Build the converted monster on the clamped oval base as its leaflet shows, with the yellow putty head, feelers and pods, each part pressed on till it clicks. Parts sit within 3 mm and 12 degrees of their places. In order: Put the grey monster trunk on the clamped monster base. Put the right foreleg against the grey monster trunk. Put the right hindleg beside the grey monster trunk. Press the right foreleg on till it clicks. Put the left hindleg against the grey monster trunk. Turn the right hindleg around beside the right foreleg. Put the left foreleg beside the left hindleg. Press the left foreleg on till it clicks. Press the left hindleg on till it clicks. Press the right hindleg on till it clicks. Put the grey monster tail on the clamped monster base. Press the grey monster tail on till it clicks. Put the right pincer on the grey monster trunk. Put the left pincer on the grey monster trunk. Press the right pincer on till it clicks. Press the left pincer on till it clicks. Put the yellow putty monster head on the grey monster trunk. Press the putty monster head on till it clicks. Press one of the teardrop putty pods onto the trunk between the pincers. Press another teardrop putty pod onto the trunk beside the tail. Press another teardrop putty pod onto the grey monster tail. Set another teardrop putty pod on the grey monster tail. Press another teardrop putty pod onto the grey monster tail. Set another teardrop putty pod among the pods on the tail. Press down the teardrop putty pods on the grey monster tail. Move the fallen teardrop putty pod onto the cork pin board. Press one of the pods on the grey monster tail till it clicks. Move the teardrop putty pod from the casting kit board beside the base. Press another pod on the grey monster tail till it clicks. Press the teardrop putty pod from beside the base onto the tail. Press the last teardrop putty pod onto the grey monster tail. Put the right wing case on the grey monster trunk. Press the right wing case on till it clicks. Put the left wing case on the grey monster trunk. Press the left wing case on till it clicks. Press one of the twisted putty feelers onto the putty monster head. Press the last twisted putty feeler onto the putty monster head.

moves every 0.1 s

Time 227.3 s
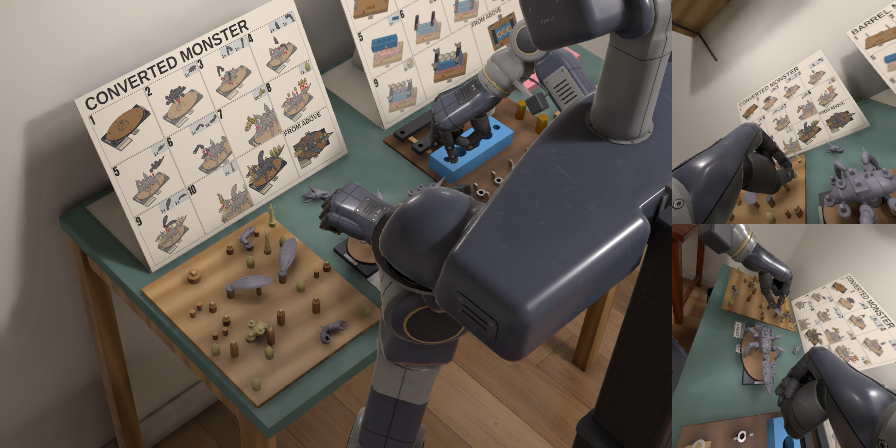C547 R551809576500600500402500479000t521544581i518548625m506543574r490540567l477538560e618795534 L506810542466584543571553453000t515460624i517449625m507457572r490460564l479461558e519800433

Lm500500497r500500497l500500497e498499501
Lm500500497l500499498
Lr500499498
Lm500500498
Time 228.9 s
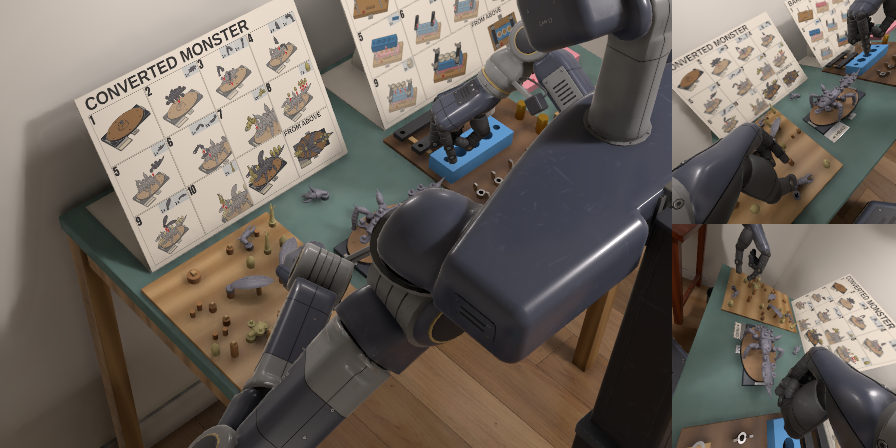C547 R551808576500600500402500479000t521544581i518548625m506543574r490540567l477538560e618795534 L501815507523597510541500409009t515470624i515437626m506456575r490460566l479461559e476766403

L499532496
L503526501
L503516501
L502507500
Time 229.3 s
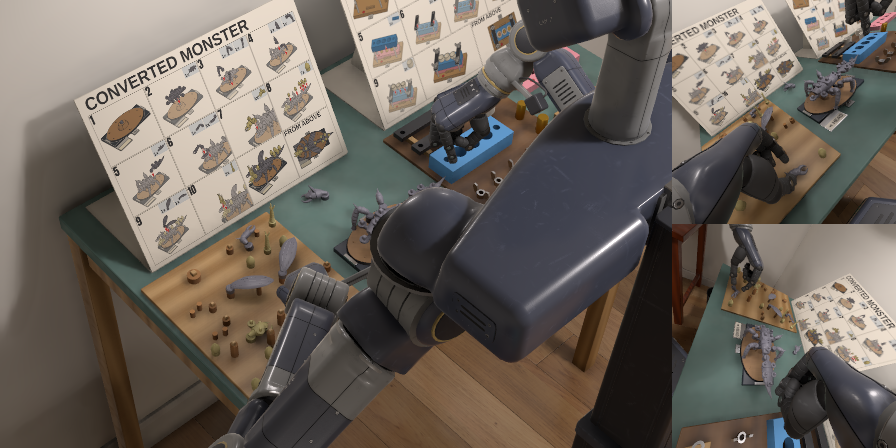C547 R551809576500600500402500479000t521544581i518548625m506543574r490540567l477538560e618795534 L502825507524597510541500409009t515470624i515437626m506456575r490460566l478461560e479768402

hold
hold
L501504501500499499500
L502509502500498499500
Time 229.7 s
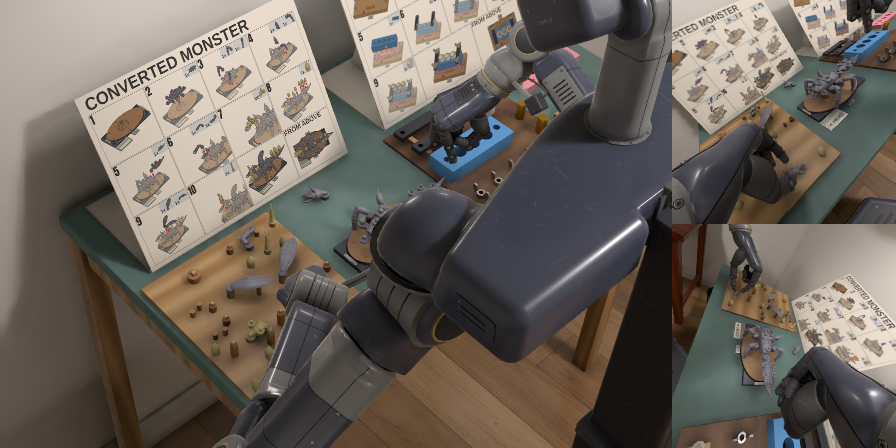C547 R551809576500600500402500479000t521544581i518548625m506543574r490540567l477538560e618795534 L502827507525596510542499409009t515470624i515437626m506456575r490460566l478461560e479769402

L504511501501498500500
L504511500
L503508500
L501506500
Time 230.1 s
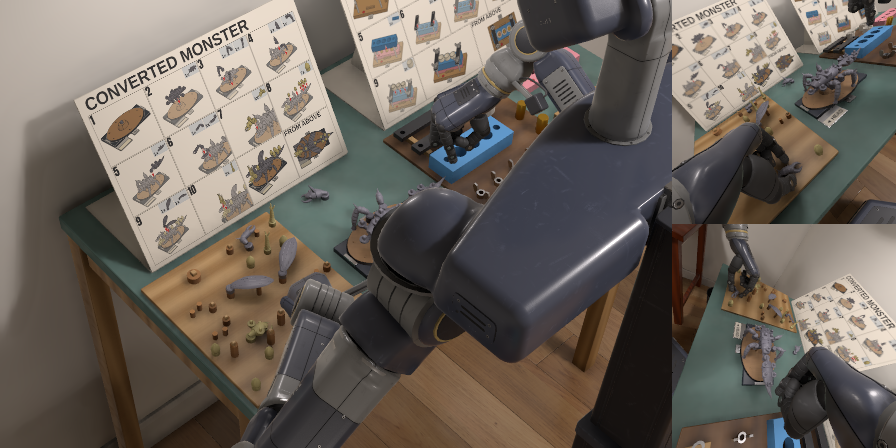C547 R551808576500600500402500479000t521544581i518548625m506543574r490540567l477538560e618795534 L503831507524596511543500410009t515470624i515437626m506456575r490460566l478461560e482772402

L501503500
hold
hold
L501500500
L501501500
L501501499
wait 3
Rt499500507i498509502 Li500499500
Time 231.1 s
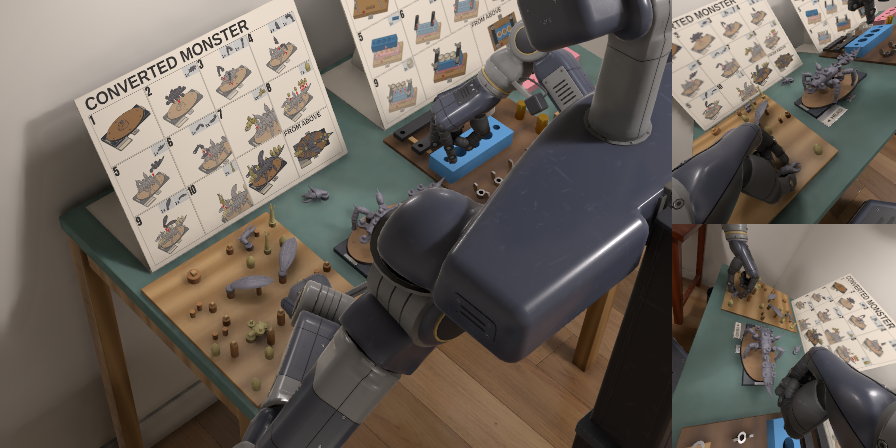C547 R551809576500600500402500479000t521544581i518548625m506543574r490540567l477538560e618795534 L503832508524596511543500410009t515470624i515437626m506456575r490460566l478461560e482772402

Rt498492529i497527505 Lt501500501
Rt495468542i497546502l501501500
Rt495450534i499549497
Rt497457516i501533495
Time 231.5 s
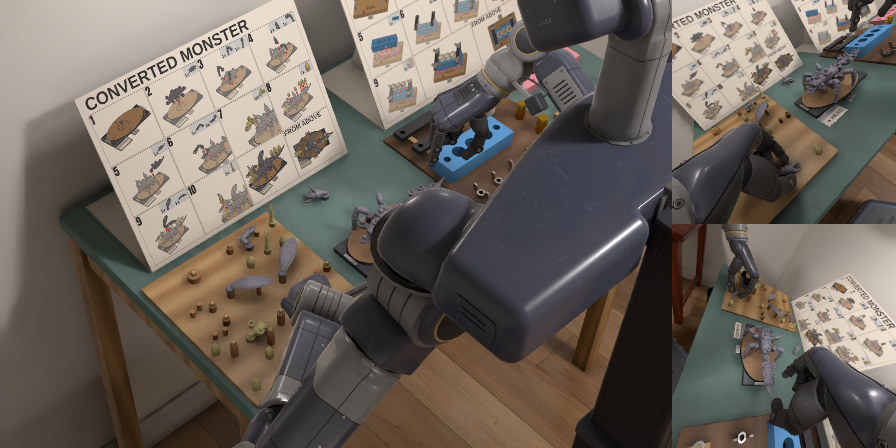C547 R551809576500600500402500479035t517517623i514590628m507543574r490540567l478539560e618795534 L503832508524596511543500410009t515470625i515437626m506456575r490460566l478461560e482772402

Rt499472501l501500500 Lt501501500
Rt499488498
Rt499494498
hold
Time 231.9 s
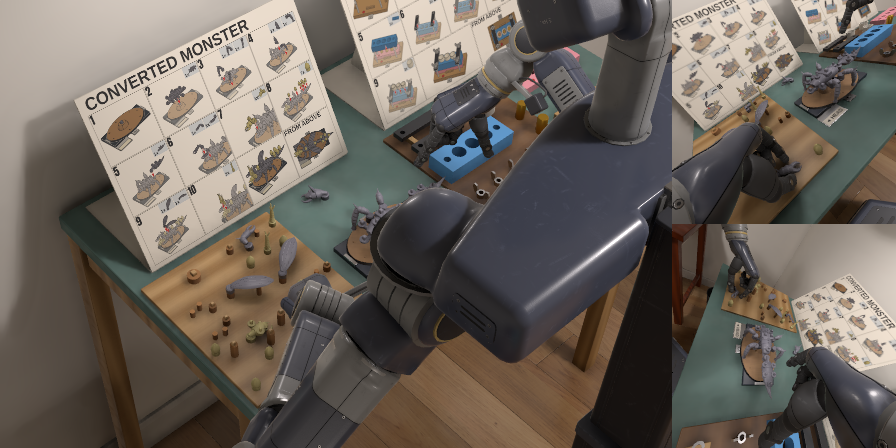C547 R551809576500600500402500479071t515488623i516605624m507543574r490540567l479539560e618795534 L503832508524596511543500410009t515470625i515437626m506456575r490460566l478461560e482772402

Rt500505501i500497501 Lt500495500i500505500
Rt500514501i499489501 Lt500494500
Rt500515501i499489501 Li500506500
Ri500487500 Lt501492499i501506500
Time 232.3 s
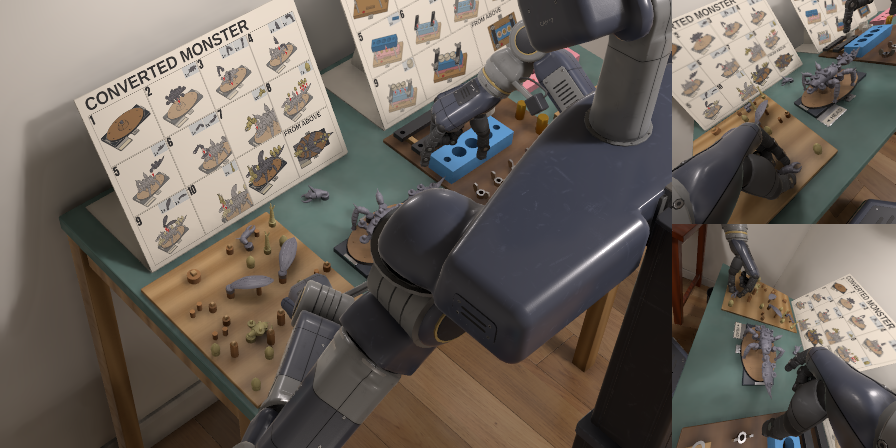C547 R551808576500600500402500479051t515502625i515594625m507543574r490540567l479539560e618795534 L503831507524596511543500410004t514468625i516442626m506457575r490460566l478461560e482772402

Rt500508499i500488500 Lt501492499i501506500
Rt500512500i500487500 Lt500493499i500503500
Rt500513500i500487500 Lt500493498i501506498m500500499r500500499l500500499
Rt500512500i500488500 Lt500491497i501508497m501500497r500500497l501500497
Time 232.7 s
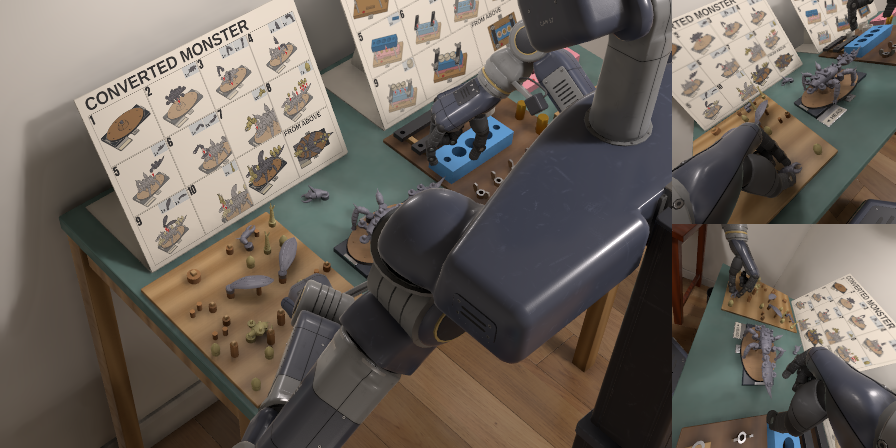C547 R551809576500600500402500479030t515515624i515578625m507543574r490540567l479539560e618795534 L503831507524596511543500410002t515467626i516444626m506457574r490460566l478461559e482772402

Rt500509500i500488500 Lt501489497i502509497
Rt500509500i500488500 Lm500500497r500500497l501499497
Rt500509500i500493500 Li501508498m500500497r500500497
Rt500509500i500495500
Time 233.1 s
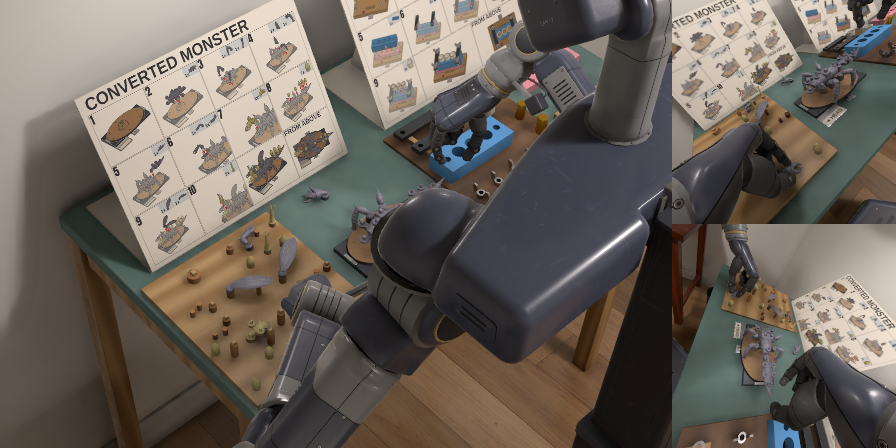C547 R551808576500600500402500479013t515526624i515566625m507543574r490540567l479539560e618795534 L503831507524596511543500410002t515467625i516444626m506456570r490460562l479460556e482772402

Rt500501499i500496499r500500499 Lm500500497r500499498l500499498
Rt501503499i501492499m500500497r500500497l500500498
Rt500500499i500499500m500501500r500500499l500500499
Rt500505499i500497499m500500499r500500499l500500499 Lm500499498r500499499l500500499
Rt500500501i500503501m500500502r500500501l500500501
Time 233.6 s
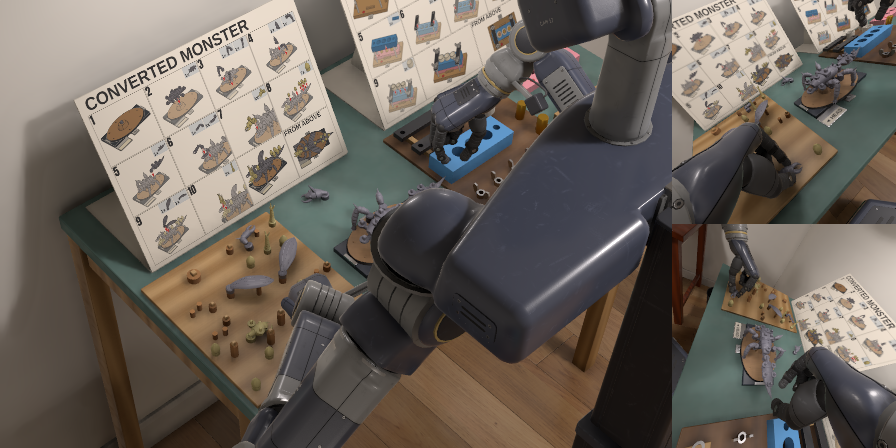C547 R551808576500600500402500479006t515530623i516560625m507543573r490540565l478539559e618795534 L503831508524596511543500410002t515467625i516444626m506456567r490459560l478459554e482772402

Rt500499501i500499500
Rt500502500i500496499m500500498r500501499l501500499
Rt500501500i500499500m499500500r500500501l501500500
Ri500503500r500500501
R499499499499502501500m500500502l500500501
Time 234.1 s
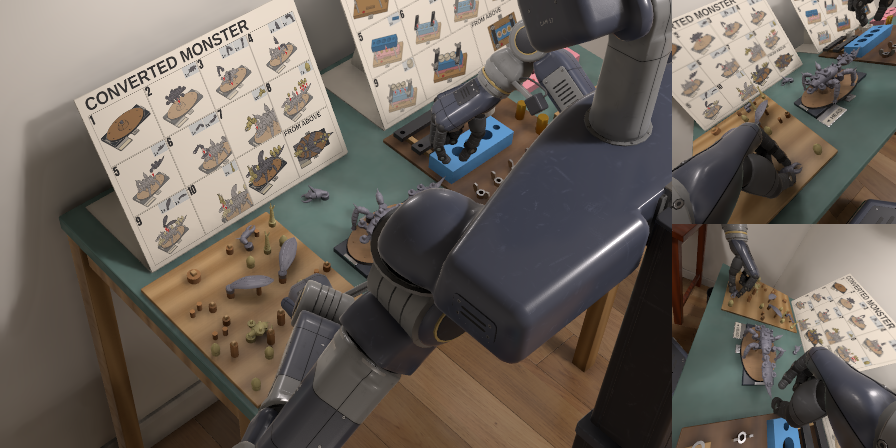C547 R551808576500600500402500479006t515531624i516560625m506543574r490540566l479539559e618795534 L503831508524596511543500410002t515467625i516444626m506455566r490459560l478459553e482772402

R497499498497504501500 L500501500
R494499498495506502500 L500499500
R493498498494508503500t500501500 L500495500
R491498497493511503500 L501488499t500491497
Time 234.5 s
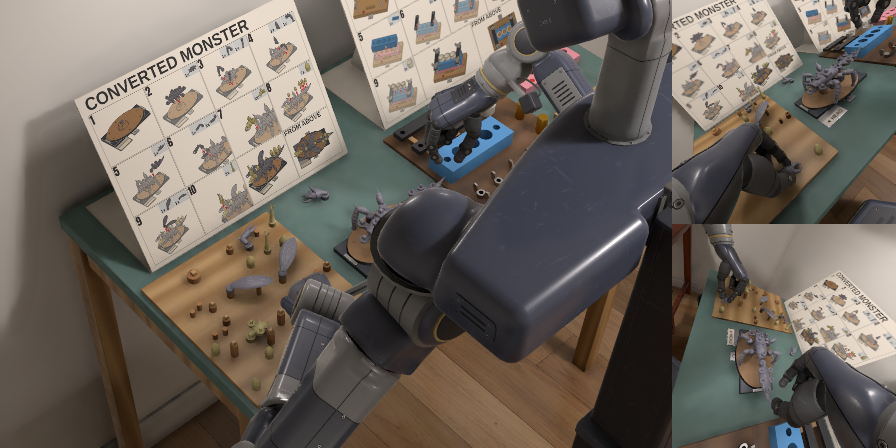C547 R548808575497600493401496488007t515530624i516563625m507543575r490540566l479539559e617795533 L503831508524596511543500410002t515466625i516444627m506455566r490459560l478459553e482772402

R489497496491513503500 L501481499t500492498i501508498m500501501l500500501
R487497494488516503500 L501470499
R484497494486518503500 L500460500500501500500t501492498r500500501
R483497495485519503500 L499451502503505502500m500500501
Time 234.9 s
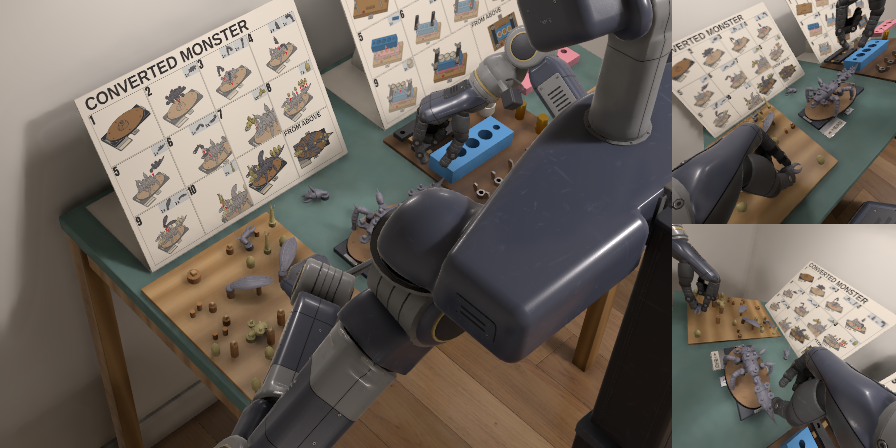C547 R542807572489597478401492512007t515531624i516563625m507543575r490540566l479539559e615796531 L503818508524596512543500410001t514466625i516444627m506456567r490459560l478459554e479769402

R482497494484519502500 L499450504507510504500
R482497494483519500500 L497467507512518506500
R482497493482519499500 L496487510516524509500
R481497493481519499500 L494498511517526511500
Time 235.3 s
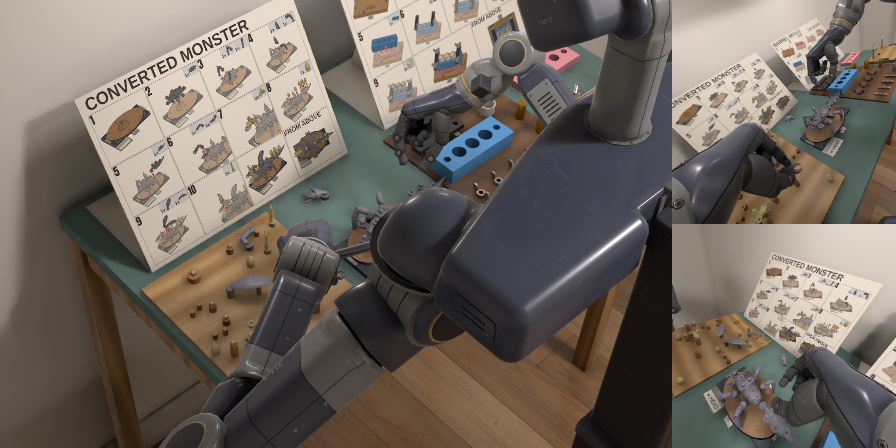C547 R533805569480588458409499541007t515531624i516563625m507543575r490540566l479539559e613797530 L502804511519596522518518403001t514466625i516444627m506456568r490459560l478459554e471755401

R481497493480519498500 L494501512518526512500
R481497494479518496500 L493501512518525514500t501491498i501509497
R481497494479517495500 L494501511517525515500t501490498m500500499r500500499
R480497494478517494500 L495501511515525516500l501500499
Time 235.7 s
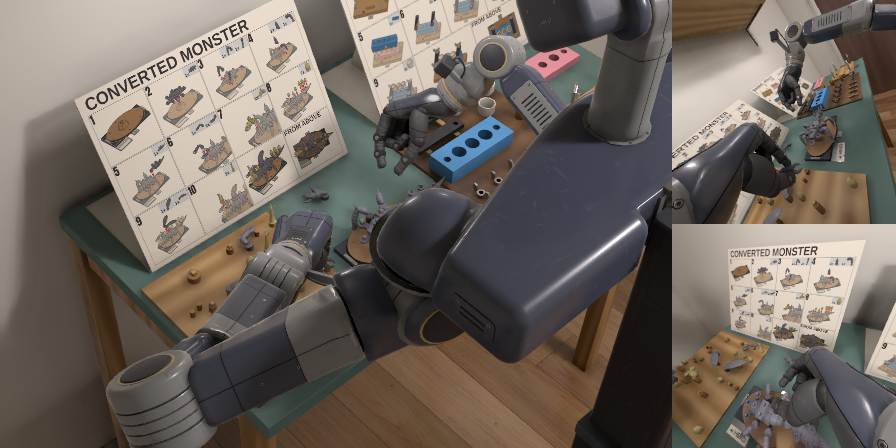C547 R524804566470574439424520561007t515531624i516563625m507543575r490540566l479539559e610796533 L498804517511591540475541412001t514466625i516444627m506456568r490459560l478459554e459735409

R480498493478516493500 L495501512515524517500t501490497
R480498493477514492500e492493517 L495501512515523518500m500500499
R480497492476514492500e491492518 L495501511514523520500e494490525
R480497492475513491500 L495501511513522521500e495493522
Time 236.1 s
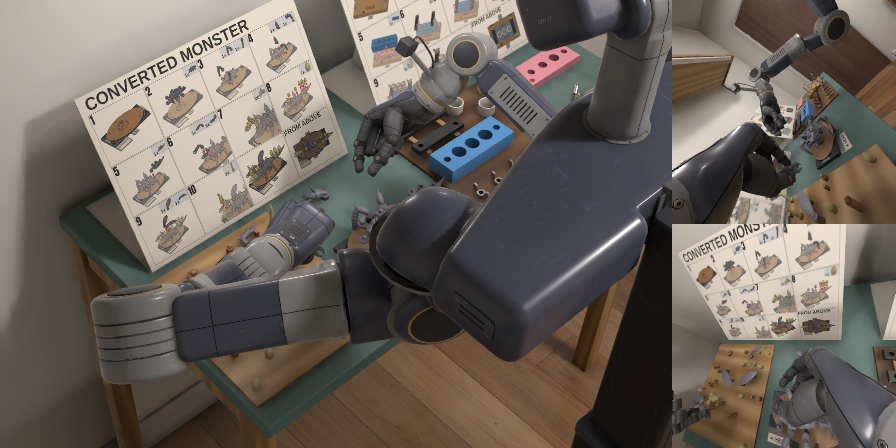C547 R515802562463554424442551564007t515531624i516563625m507543575r490540566l479539559e606794539 L495804523504583556435544438001t514466625i516444627m506456567r490459559l479460554e455725423

R480498492475511490500 L495501511512522522500
R479498492475509489500 L495501511512521523500
R478498491475508489500 L495501512512519523500t501492498
R477498487476507489500 L495500511510516521500
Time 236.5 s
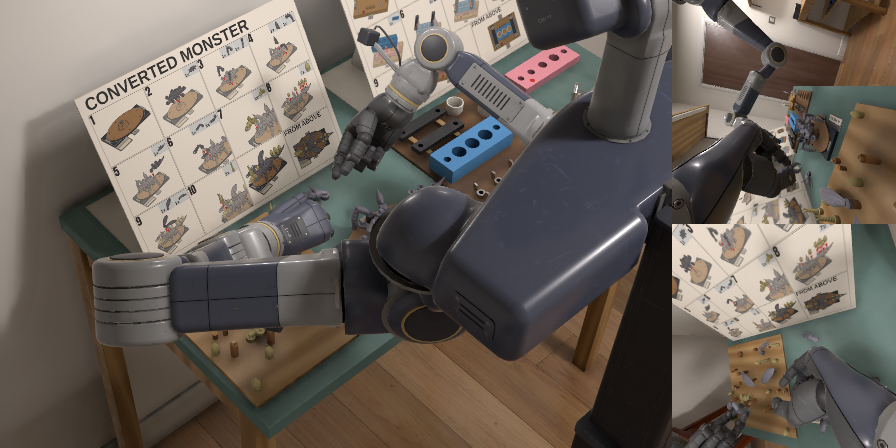C547 R505801558458529414462580546007t515531624i516563625m507543575r490540566l479539559e598789546 L493804529497571570408525470001t514466625i516444627m506456566r490459559l479460554e454723431

R477500482478505490500 L496501508508513519500i501508497m500500501l500500501
R480502476486503493500 L498503505505509514500
R483503472493501497500 L499506503503506508500r500500501
R488502476 L500504501502503504500
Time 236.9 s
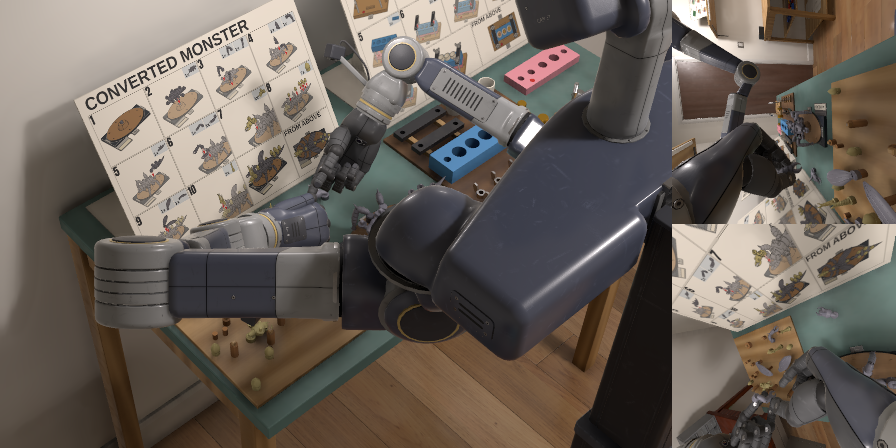C547 R495801549456514411473592527007t515531624i516563625m507543575r490540566l479539559e592788547 L491806532494564576401507486001t515466625i516444626m506456567r490459560l479460554e453722435

R493502483
R498501491
hold
hold
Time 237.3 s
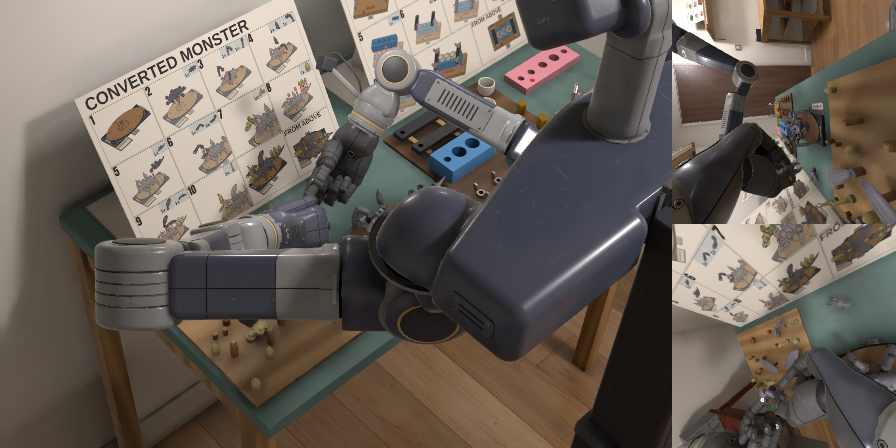C547 R493801544456513411473592527007t515531624i516563625m507543575r490540566l479539559e591789545 L491806532494563577401506487001t515466625i516444626m506456567r490459560l479460555e453723435

L501500500
hold
R499500498500499501500
R497501495500497502500
R497502493501497503500
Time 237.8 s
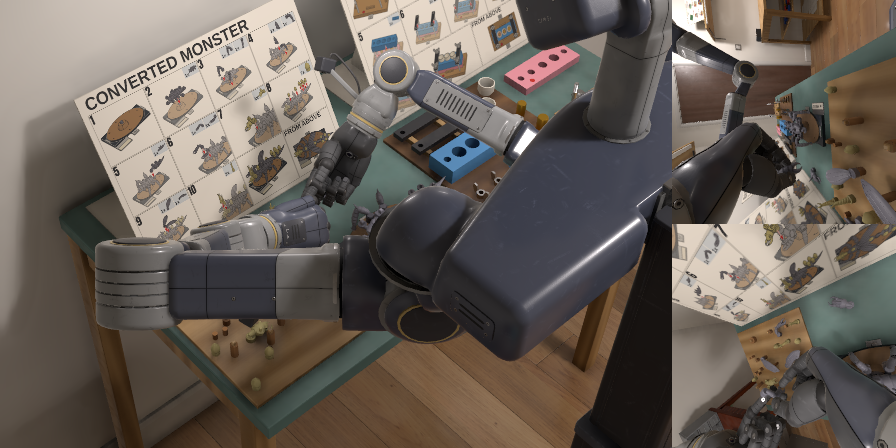C547 R493802543457512410471592527007t515531624i516563625m507543575r490540566l479539559e591788545 L491806533494564577401506487001t515466625i516444626m506456567r490459560l479460555e453723435

R497502493501497503500
R496502491500497502500
R496501490
R497501491
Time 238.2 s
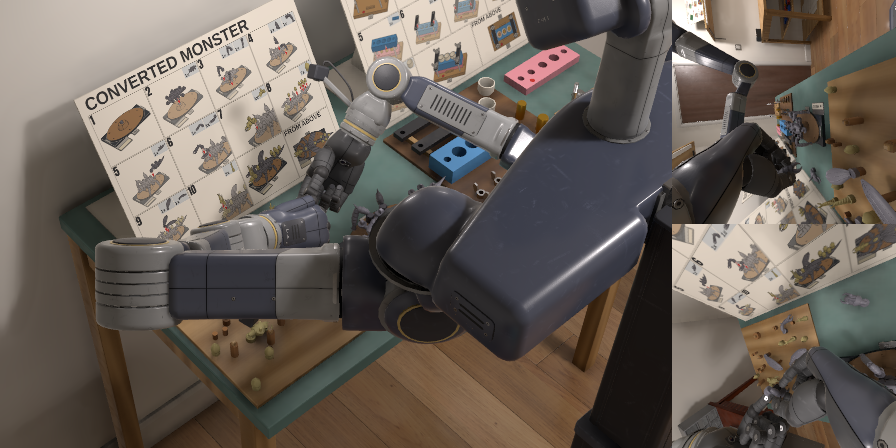C547 R491803539460512409468591526007t515531624i516563625m507543575r490540566l479539559e589789544 L491806533494564577401506487001t515466625i516444626m506456567r490459560l479460555e453723435

R498501492
hold
hold
hold
Rt500504500i500498500
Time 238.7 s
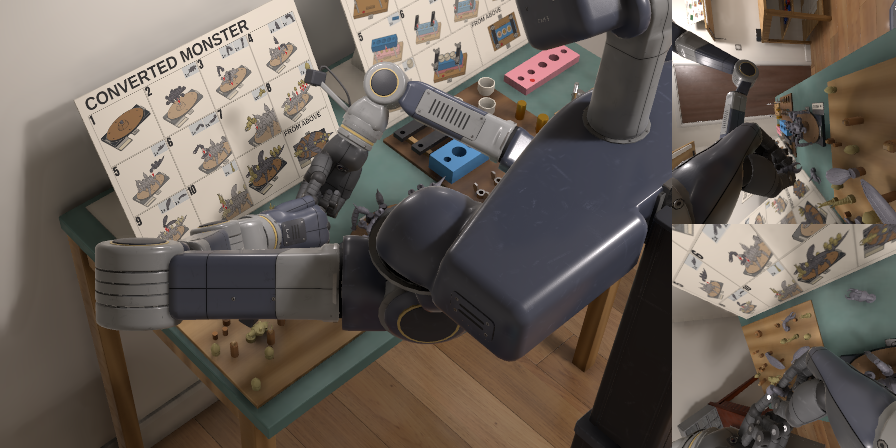C547 R490803538460512409468591526007t515531624i516563625m507543575r490540566l479539559e589789544 L491806533494564577401506487001t515466625i516444626m506456567r490459560l479460555e453723435

R501499499
Rt500504500
Rt500504500i500497500
hold
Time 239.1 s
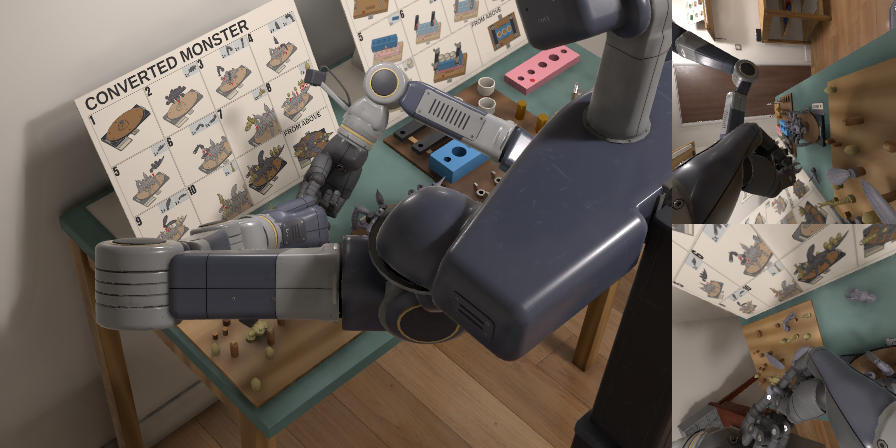C547 R490803537460512409468591526001t515536624i516561625m507543575r490540566l479539559e589789544 L491806533494564577401506487001t515466625i516444626m506456567r490459560l479460555e453723435

Rt500504500
Rt499499500i500497500
Rt500501500i500499500
Rt500505498i501495498m500500497r500500498l500500498
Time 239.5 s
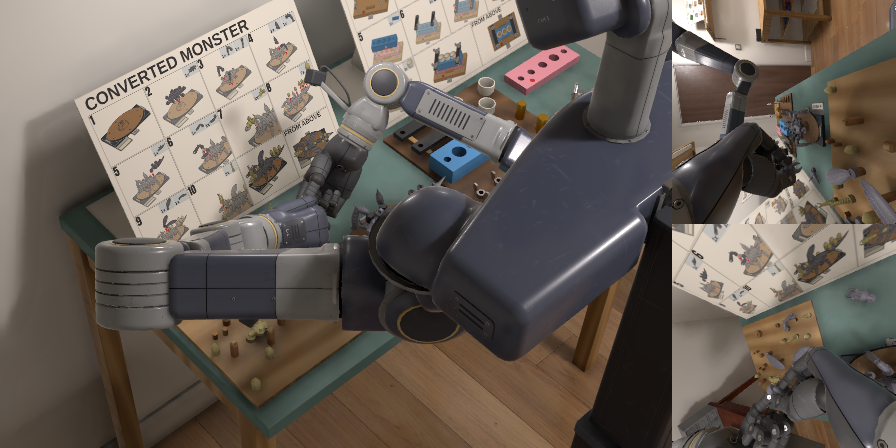C547 R490803537460512409468591526000t515536625i516559625m507543575r490540566l479539559e589789544 L491806533494564577401506487001t515466625i516444626m506456567r490459560l479460555e453723435

Ri501496499r500500497
Rt501507498i501496499m500500497l501500497
Rm500500497r500500497
Rt500505499m500500497r500500497l501501498
